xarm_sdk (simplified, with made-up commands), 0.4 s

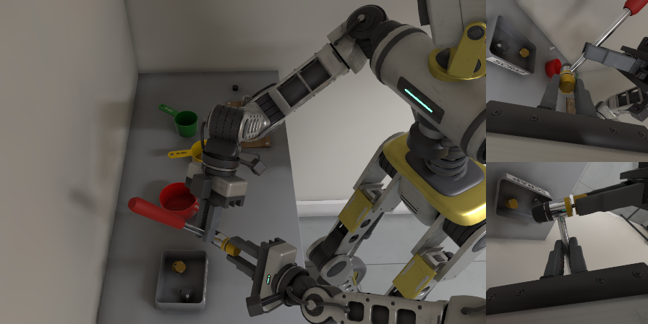R 552 -25 217, 44 37 -82, -29 92 26, 11. L 509 13 179, 29 -92 -26, -39 -36 85, 24. Base. Camera 749 478 991, -33 -59 -73, -88 48 0
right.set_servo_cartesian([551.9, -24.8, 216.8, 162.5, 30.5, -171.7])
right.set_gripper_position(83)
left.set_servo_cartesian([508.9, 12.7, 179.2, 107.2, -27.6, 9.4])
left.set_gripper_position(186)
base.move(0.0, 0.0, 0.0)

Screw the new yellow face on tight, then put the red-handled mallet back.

right.set_servo_cartesian([551.3, -24.2, 217.5, 162.7, 30.5, -171.7])
right.set_gripper_position(0)
left.set_servo_cartesian([508.9, 12.7, 179.2, 139.1, -69.6, -29.4])
left.set_gripper_position(1)
base.move(-0.2, 0.0, 0.0)
